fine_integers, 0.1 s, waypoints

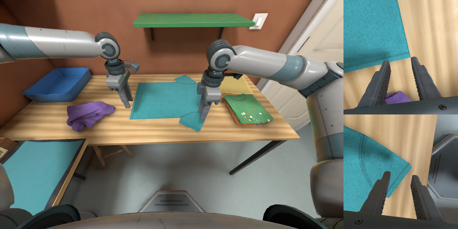R 489 -142 112, 0 0 -100, -100 5 0, 40. L 564 219 113, 0 0 -100, -100 5 0, 40. Base. Head 0 49. Camera 134 0 513, 66 0 -75, 0 -100 0
48932,-14166,11242,-21623,22737,-17,3999,56378,21864,11322,-21637,22745,32,3999,0,0,0,0,8504

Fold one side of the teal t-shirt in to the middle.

49036,-13772,6748,-21622,22736,-14,3999,56736,22326,6778,-21636,22744,32,3999,-43,43,0,48,8503
